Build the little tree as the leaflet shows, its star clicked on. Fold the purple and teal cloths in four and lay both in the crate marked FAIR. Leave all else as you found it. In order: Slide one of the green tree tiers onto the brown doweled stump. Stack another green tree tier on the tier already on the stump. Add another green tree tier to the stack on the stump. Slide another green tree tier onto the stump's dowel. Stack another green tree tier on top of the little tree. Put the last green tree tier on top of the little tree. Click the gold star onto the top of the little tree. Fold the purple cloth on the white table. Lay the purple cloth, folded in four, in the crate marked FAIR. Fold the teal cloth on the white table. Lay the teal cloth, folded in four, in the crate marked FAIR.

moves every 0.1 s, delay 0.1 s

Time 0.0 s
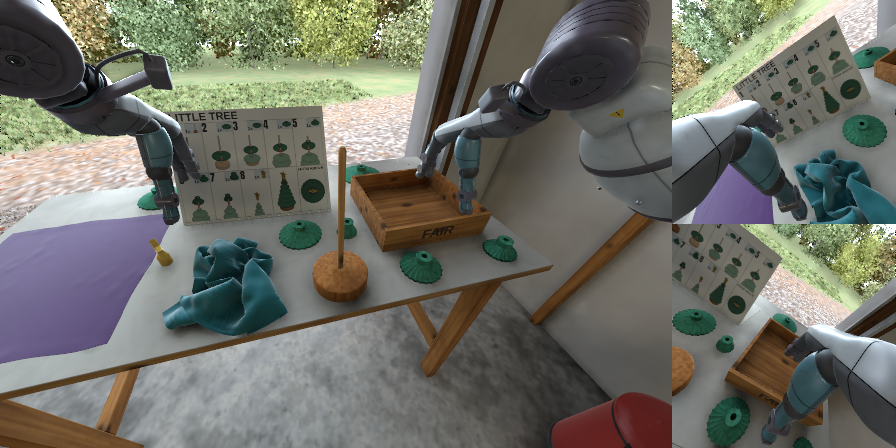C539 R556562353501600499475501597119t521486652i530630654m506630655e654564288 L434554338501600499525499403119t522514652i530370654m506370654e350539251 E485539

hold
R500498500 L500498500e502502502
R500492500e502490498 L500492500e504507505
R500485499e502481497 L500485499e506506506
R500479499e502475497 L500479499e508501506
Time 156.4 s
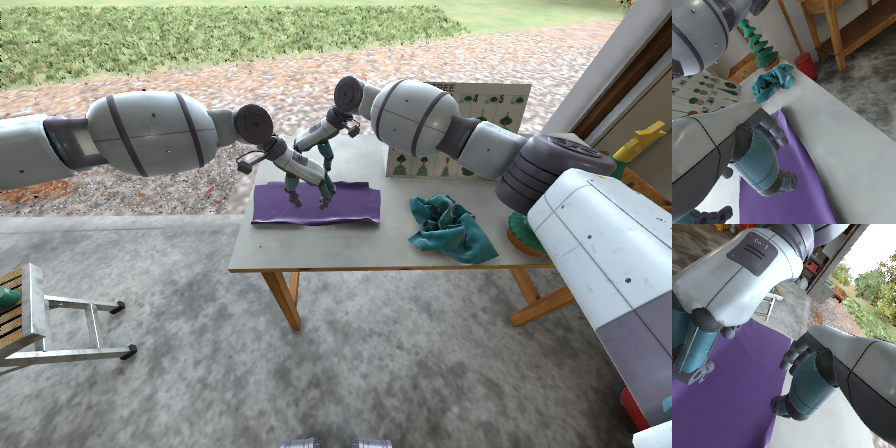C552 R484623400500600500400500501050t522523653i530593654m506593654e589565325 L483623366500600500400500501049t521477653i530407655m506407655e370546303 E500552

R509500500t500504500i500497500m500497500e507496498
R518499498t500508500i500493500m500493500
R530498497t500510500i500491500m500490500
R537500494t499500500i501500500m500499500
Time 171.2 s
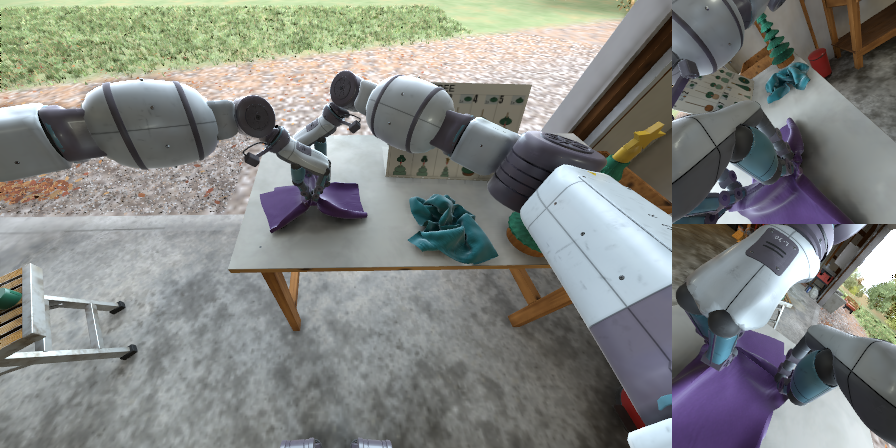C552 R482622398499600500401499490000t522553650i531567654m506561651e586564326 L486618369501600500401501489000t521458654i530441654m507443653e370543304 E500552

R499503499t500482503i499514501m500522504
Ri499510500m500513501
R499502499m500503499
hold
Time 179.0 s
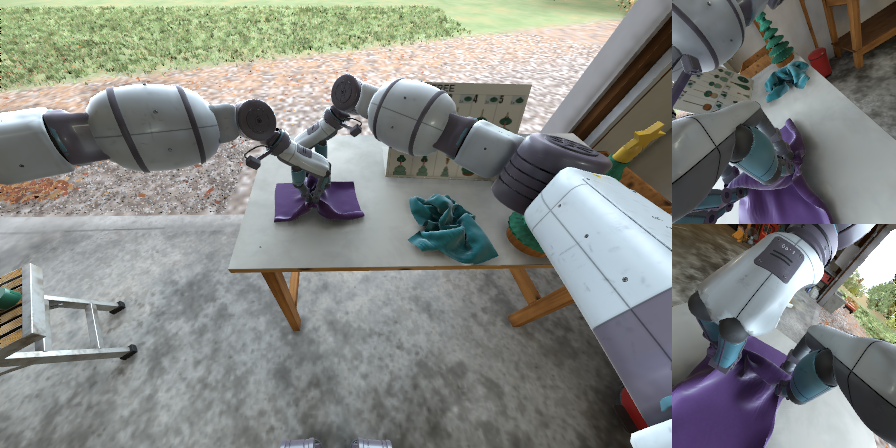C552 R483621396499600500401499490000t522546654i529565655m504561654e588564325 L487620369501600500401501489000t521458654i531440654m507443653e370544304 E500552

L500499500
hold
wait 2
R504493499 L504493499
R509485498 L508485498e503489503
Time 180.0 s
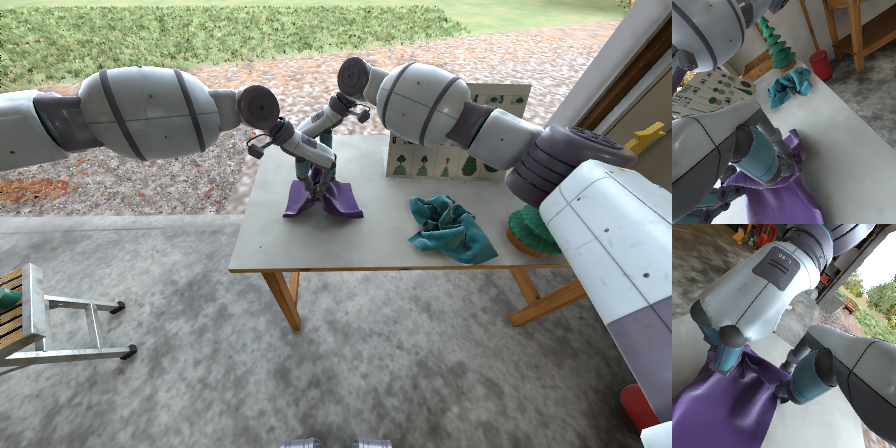C552 R489610395499600500401500489000t522546654i529565655m504560654e596558324 L492609367500600500401500489000t521458654i531440654m507443653e373537306 E500552

R528453492e525476494 L528455492
R530454492e523480493 L529455491
R531454491e525479491 L531455492500499500500
R533457491500499499500e524480490 L533457491
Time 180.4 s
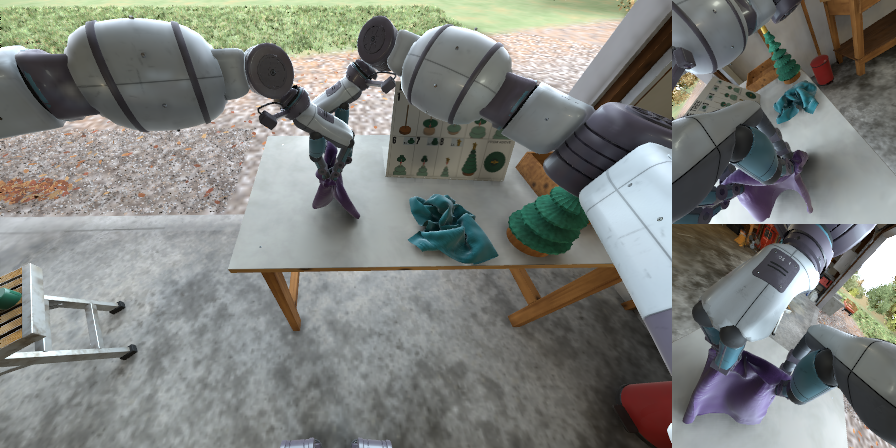C552 R502589391499600500401499489000t522546654i529565655m504561654e606549321 L505589364500600500401500489000t521458654i531440654m507443653e379527310 E500552

R534459490e523482490 L535459490
R535458490e523481489 L536458490500499500500
R536460489499499500500e523482488 L537459490
R537459490499498500500e521482488 L537459490500499500500
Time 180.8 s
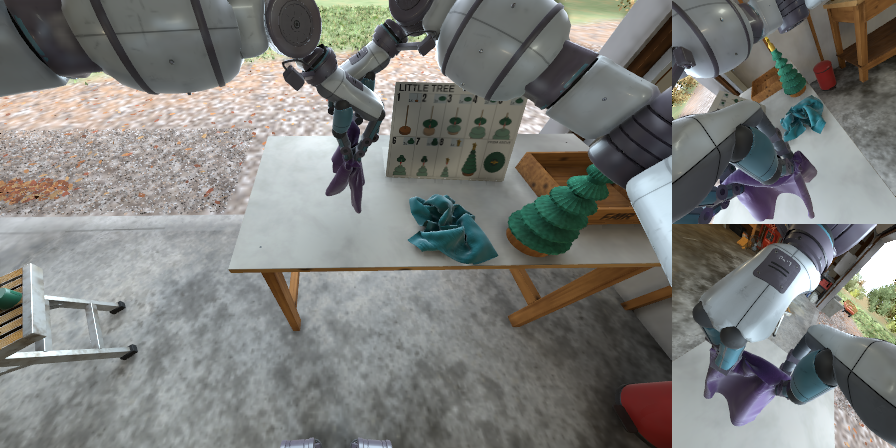C552 R516572387500600501401500488000t522546654i529565655m504561654e616542316 L519572360500600500401500488000t521458654i531440654m507443653e389516315 E500552

R537460490e520483488 L537459490
R536460490e519482488 L537459490500499499500
R535460490500499499500e518483487 L537459490500498499500
R536459490e516481488 L537459490
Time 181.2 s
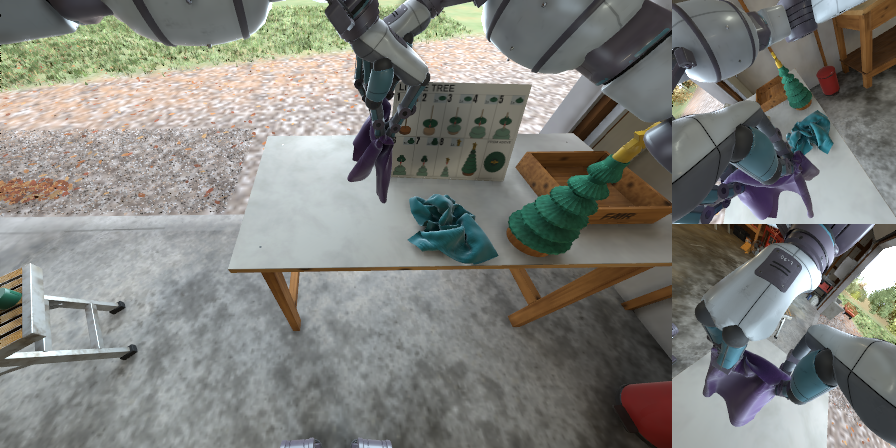C552 R530556383500600501401500487000t522546654i529565655m504561654e625535310 L534556356500600500401500486000t521458654i531440654m507443653e400506318 E500552

R535460489499498500500e514483489 L537458490
R536460489e515484487 L537460490500499500500
R536460490500499500500 L537459490
R537459490500499499500 L537458490501499500500
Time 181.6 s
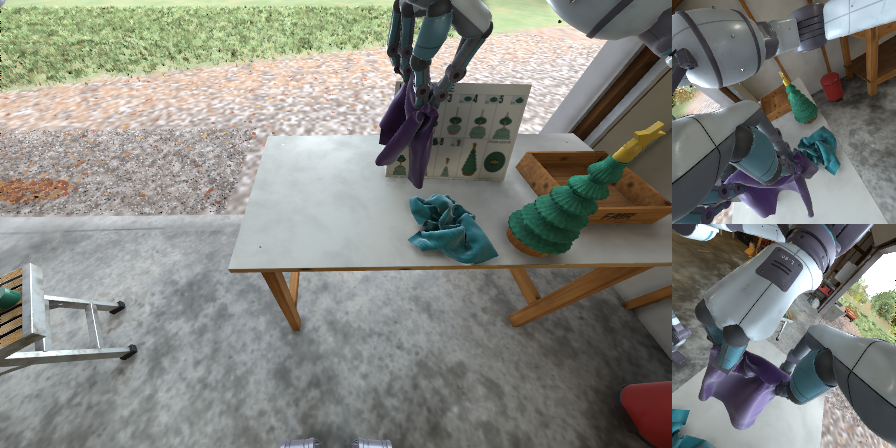C552 R545539379499600500401499485000t522546654i529565655m504561654e631528305 L549539352500600499401500485000t521458654i531440654m507443653e414495320 E500552

R536460489 L537459490e536474499
R535459489499498499500 L537459490500499500500e536473497
R535460489 L537459490500498499500e537474496
R536460490 L537459490e537476495
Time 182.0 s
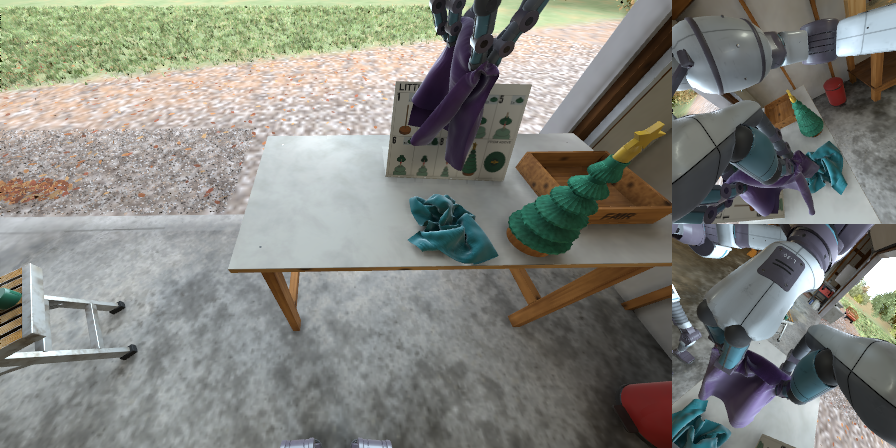C552 R557525375500600500401500483000t522546654i529565655m504560654e635522301 L562524348500600500401500484000t521458654i531440654m507443653e428485319 E500552

R536460490500499500500 L537460490e538476493
R536460490 L537459490501499500500
R535460490500499499500e502479493 L537459490
R534461490500499499500e502479492 L535460490500499500500
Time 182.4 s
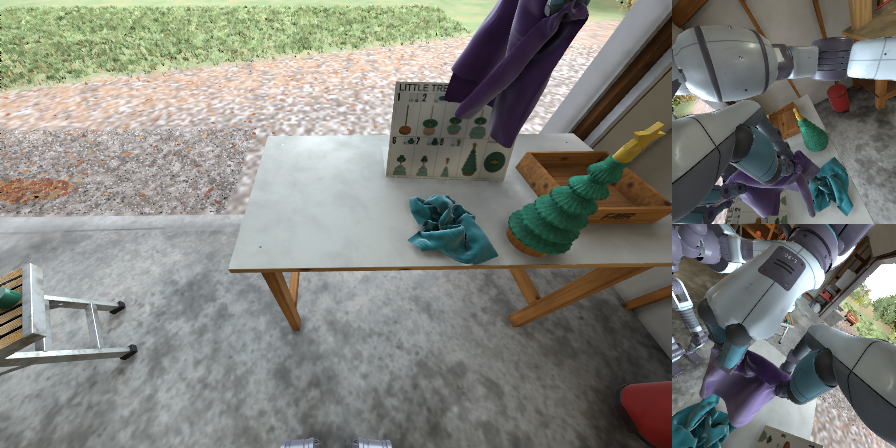C552 R572509371499600500402499482000t522546654i529565655m504560654e637515298 L577508344500600500402500482000t521458654i531440654m507443653e444476316 E500552

R531465491500499499500 L532464491500499500500
R527469492 L527468492
R520479494e500483495 L521478494
R514483496500499499500e501482492 L515483496500499499500
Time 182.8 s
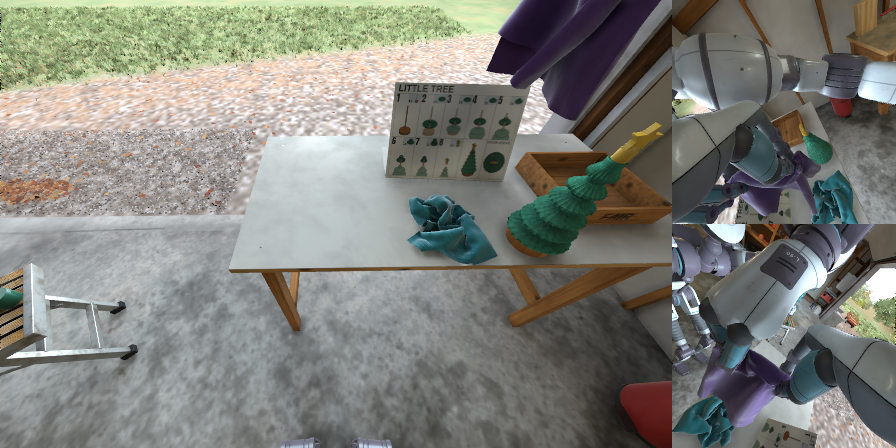C552 R585495367499600500402499481000t522546654i529565655m504560654e637508295 L590493340500600500402500481000t521458654i531440654m507443653e458470312 E500552

R507490498e501486493 L508491499
R502496500
hold
hold
